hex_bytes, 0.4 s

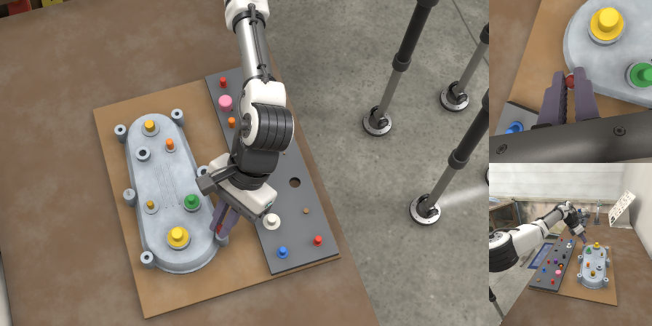R -55 1053 364, -34 85 -39, -75 0 66, 10. Base. Camera 1134, -1 91 42, 100 1 0

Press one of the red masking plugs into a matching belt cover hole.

78D8008C87F37F0808FF0800800800
